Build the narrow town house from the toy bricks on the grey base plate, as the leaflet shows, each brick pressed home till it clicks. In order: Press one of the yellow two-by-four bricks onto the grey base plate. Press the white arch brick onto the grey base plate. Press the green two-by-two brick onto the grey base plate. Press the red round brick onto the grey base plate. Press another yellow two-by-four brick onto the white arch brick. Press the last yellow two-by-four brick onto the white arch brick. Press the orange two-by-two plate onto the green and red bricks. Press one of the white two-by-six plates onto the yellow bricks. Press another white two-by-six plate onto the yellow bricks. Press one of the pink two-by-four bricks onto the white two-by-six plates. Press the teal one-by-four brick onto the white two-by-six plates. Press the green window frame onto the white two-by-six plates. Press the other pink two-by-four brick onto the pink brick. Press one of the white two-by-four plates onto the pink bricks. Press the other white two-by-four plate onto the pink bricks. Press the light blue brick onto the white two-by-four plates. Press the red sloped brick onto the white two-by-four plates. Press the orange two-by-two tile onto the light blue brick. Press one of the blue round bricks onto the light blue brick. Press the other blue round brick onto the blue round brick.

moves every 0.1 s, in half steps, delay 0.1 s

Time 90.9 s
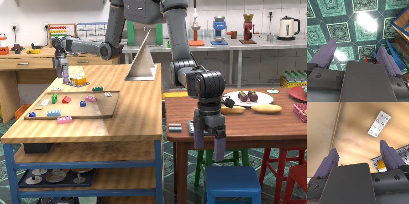C518 R364651821500600500451500587094e441600775 L536635528500600500455500589094e525593617

R472504399500532500500
R472504399499532501500
R469502399499532501500
R471502397500532500500
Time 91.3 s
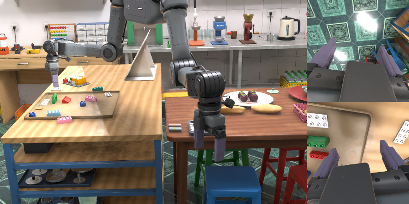C518 R358652798500600501474499596094e444601770 L536635528500600500455500589094e525593617

R471504397500530500500
R472514404497522500500
R475526416497516500500
R486532448500508500500
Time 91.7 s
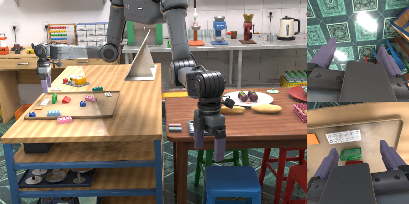C518 R351653776500600500495500600094e442601768 L536635528500600500455500589094e525593617

R495532482
R500522500
hold
hold
